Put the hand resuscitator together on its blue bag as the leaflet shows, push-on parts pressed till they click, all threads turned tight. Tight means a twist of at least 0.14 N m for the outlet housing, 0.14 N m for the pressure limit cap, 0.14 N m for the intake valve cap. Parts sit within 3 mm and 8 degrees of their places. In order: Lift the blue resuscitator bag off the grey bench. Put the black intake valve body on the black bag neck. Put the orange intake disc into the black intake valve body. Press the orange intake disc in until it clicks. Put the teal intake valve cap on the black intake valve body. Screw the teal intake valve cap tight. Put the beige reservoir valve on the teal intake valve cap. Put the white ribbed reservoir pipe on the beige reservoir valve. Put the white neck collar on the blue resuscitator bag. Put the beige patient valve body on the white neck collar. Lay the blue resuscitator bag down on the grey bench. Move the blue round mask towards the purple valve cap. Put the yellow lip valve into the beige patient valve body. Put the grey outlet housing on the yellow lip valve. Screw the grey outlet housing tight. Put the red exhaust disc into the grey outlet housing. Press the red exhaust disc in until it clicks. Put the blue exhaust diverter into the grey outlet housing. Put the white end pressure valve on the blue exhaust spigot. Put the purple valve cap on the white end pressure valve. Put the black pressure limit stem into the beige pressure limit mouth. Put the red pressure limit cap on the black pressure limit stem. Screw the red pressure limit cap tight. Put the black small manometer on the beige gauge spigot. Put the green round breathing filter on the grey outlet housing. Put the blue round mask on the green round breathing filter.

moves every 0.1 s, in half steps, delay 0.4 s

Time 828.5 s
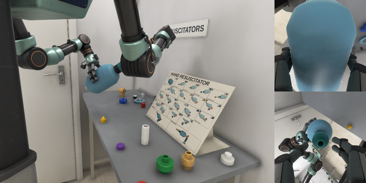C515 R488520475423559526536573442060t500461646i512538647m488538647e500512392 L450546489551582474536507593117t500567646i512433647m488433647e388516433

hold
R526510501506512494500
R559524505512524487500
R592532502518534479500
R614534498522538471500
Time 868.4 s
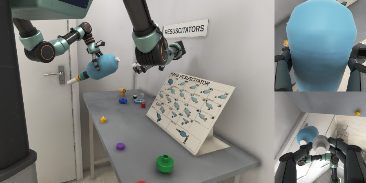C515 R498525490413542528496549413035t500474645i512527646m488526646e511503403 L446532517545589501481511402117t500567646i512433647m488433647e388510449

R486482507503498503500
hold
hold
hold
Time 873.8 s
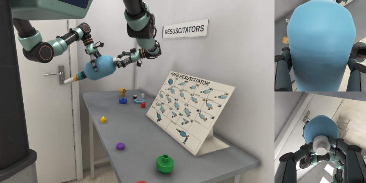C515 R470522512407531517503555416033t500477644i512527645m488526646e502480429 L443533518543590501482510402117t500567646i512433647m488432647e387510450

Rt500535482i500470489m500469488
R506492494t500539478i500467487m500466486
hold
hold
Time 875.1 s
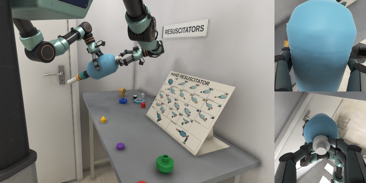C515 R473519511406531517503555416035t500475644i512527646m488526646e503482427 L446531517545590501480511403117t500567646i512433647m488433647e389510449

R511490490t500493501i500504501
R519486487m500502500
R525482487
R531480487
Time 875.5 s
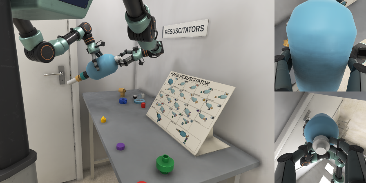C515 R473519511406530517502555416044t500471645i512532646m488531647e503482427 L446532517545589501481511402117t500567646i512433647m488433647e388510449

R528480488
R518486490
hold
hold
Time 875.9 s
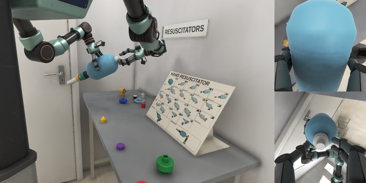C515 R477517510406530517502555416055t500464645i512536647m488535647e505483426 L446532517545589501481511402117t500567646i512433647m488433647e388510449

hold
hold
hold
R497496492
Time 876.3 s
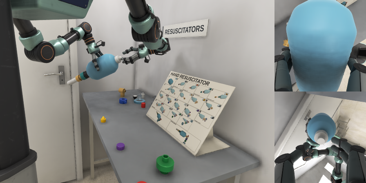C515 R481515509406530517502555416055t500464645i512536647m488535647e507483425 L446532517545589501481511402117t500567646i512433647m488433647e388510449

hold
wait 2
R521498488507500495500t500496500i500504500m500504500 L492496494
R544504480515498488500t500491500i500508500m500509500 L482496491500498500500
R558526471528494477500 L472498487500496500500
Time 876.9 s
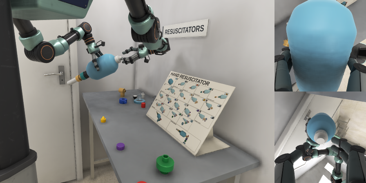C515 R481515509406530517502555416055t500464645i512536647m488535647e506484425 L446532517545589501481511402117t500567646i512433647m488433647e388510449

R559548462541488466500 L469498483503496501500
R554566455551484457500 L466496482503496501500
R549572453554480454500 L466494482502496499500
R546572450554476449500 L466494480
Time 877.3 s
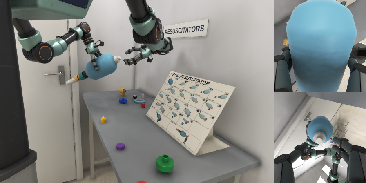C515 R486516507408534519506560420065t500458646i512541647m488541647e508485423 L443532517545589501482511402117t500567646i512433647m488433647e387510449

R545566446552472448500 L467496480500498500500
R543558442547468447500 L469496479501498502500
R545554440547466445500 L471494478
R543548436544462444500 L472492476
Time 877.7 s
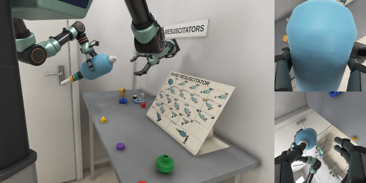C515 R498530499418553523535578448072t500455645i512544647m488544647e510494415 L437532513545589504485512402117t500567646i512433647m488433647e379513446

R541538435538460446500 L474492473
R540532433535456443500 L475492471
R537524432533456442500 L475492471
R533514431529454443500 L477492472
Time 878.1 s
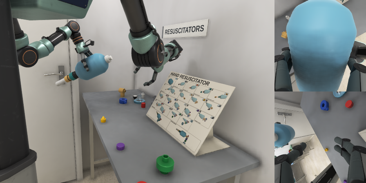C515 R508543488436572529571569486072t500455645i512544647m488544647e509505402 L431531510545589505486512402117t500567646i512433647m488433647e372514443

R530508430525450445500 L477492470
R527500431521450446500 L479490469501502502500
R524494430519448445500 L480490469
R522484431516448443500 L482492468499502503500
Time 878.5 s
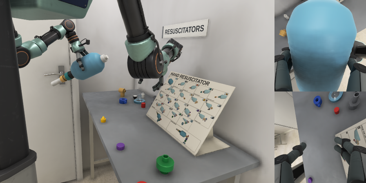C515 R517550475459585532591534525072t500455645i512544647m488544647e506513387 L426530504545589504486512402117t500567646i512433647m488433647e364514441

R518476432512446443500 L482492466499502503500
R514468431510446444500 L482492466499504503500
R510460431507444442500 L484490465
R506452432503444444500 L485490465498504501500
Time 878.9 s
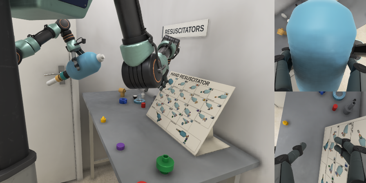C515 R523550461482592535580493559072t500455645i512544647m488544647e503517371 L422529498545589504485512402117t500567646i512433647m488433647e357514438

R503450437502448446500 L485490465499504503500
R499456449499458456500 L488492472499504503500
R497466463499470468500 L493492479
R500480481498484484500
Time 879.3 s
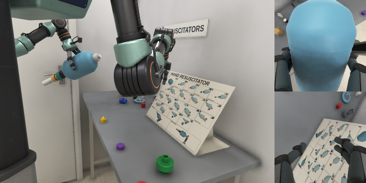C515 R526543447505592540543462582072t500455645i512544647m488544647e500518355 L419528492544590503483511402117t500567646i512433647m488433647e351513435

L499496496
hold
R499500498
hold
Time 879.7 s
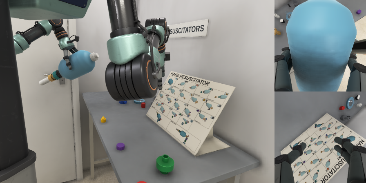C515 R526535438520588544507454589072t500455645i512544647m488544647e497517344 L417527487543590501481510402117t500567646i512433647m488433647e346512433

hold
hold
R499500498 L499496496
hold
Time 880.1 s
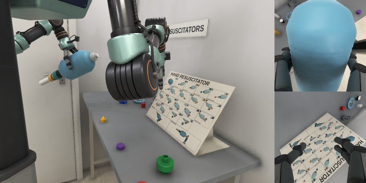C515 R527535438520588543506455589072t500455645i512544647m488544647e497517343 L417527487543590501480510402117t500567646i512433647m488433647e346512433

hold
R501498497502500499500
hold
B503501503
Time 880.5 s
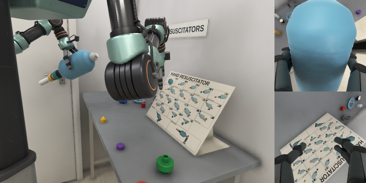C515 R527535438520588543506455589072t500455645i512544647m488544647e497517343 L417527487543590501480510402117t500567646i512433647m488433647e346512433

B511504510
L497498499 B523509521
B535515533
B546520543
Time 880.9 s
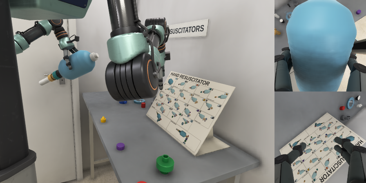C515 R527535438520588544506454589072t500455645i512544647m488544647e497517342 L417527487543590501481510402117t500567646i512433647m488433647e346512433

B554524550
B559526555
B561528557
B560527557
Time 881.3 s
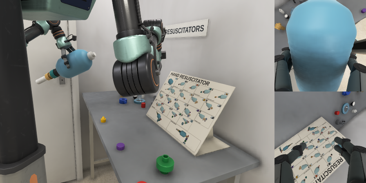C515 R523534455517587546500454589072t500455645i512544647m488544647e499517355 L410526495543590504487511401117t500567646i512433647m488433647e343512437

B557526555
B553524551
B545520543
B534515533
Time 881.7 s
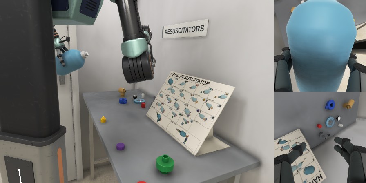C515 R508535499510588547486455588072t500455645i512544647m488544647e500517393 L390527521542590510503510401117t500567646i512433647m488433647e334512450

B523510523
B512505512
hold
R506498492
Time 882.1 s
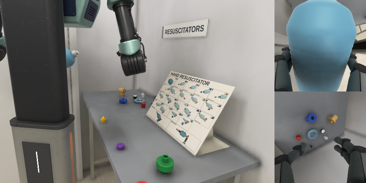C515 R488535532503588548474455585072t500455645i512544647m488544647e496517428 L369527538540590516516510402117t500567646i512433647m488433647e322512461

hold
hold
hold
hold
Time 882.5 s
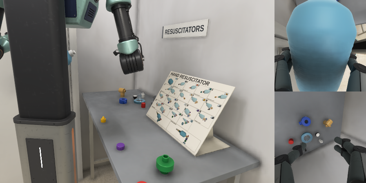C515 R484535538502588548472454584072t500455645i512544647m488544647e494517438 L364527540540590517519510402117t500567646i512433647m488433647e318512463

hold
hold
hold
hold
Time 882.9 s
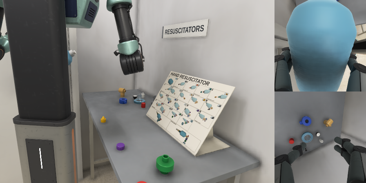C515 R484535538502588548472454584072t500455645i512544647m488544647e494517438 L364527540540590517520510402117t500567646i512433647m488433647e319512463

R508516516497488491500
R516536539491472482500
R522552558487458475500
R525562565484448472500
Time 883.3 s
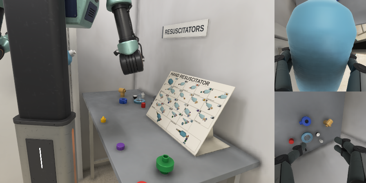C515 R484535537502588548472454584072t500455645i512544647m488544647e494517438 L364527540540590517519510402117t500567646i512433647m488433647e319512463

R521564567481440471500
R516562564482438472500
R509556561482436474500
R504552558481432477500
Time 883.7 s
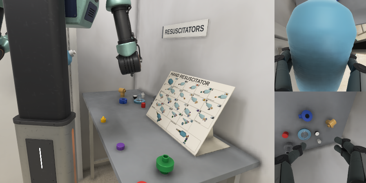C515 R487543546504590543449465578072t500455645i512544647m488544647e491518445 L364527540540590517520510402117t500567646i512433647m488433647e319512463

R497548556482430479500
R491544552481428481500
R485540548481428483500
R480534545483428487500
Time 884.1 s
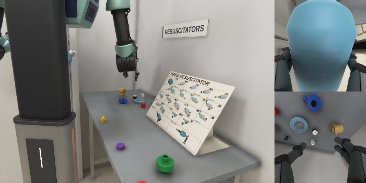C515 R490556559505595532415487551072t500455645i512544647m488544647e487518461 L364527540540590517519510402117t500567646i512433647m488433647e319512463

R478530540483428489500
R474524535484426491500
R469520532485424493500
R466516529485426495500
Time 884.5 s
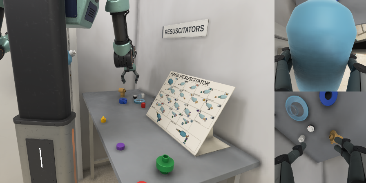C515 R488565570503598520400503503072t500455645i512544647m488544647e482515477 L364527540540590517520510402117t500567646i512433647m488433647e319512463

R462512526486424496500
R464508519487430498500
R470502513489442500500
R481498507494460500500
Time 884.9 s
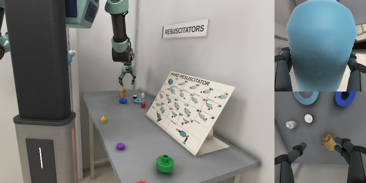C515 R482571578501600510412506452072t500455645i512544647m488544647e478509491 L364527540540590517520510402117t500567646i512433647m488433647e319512463

R492498501497478499500
hold
hold
R501498497
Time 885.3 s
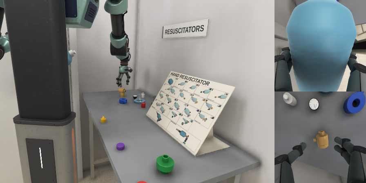C515 R475573582500600501442501418072t500455645i512544647m488544647e474502502 L364527540540590517520510402117t500567646i512433647m488433647e319512463

R501500497
R501510497
R501520497
R501526497501500502500
R501530497
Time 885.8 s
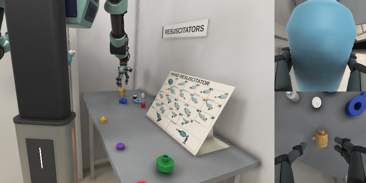C515 R474573582500600500447500415072t500455645i512544647m488544647e473500503 L364527540540590517519510402117t500567646i512433647m488433647e319512463

R501530497
R501528497500500500500
R501524497
R501518497
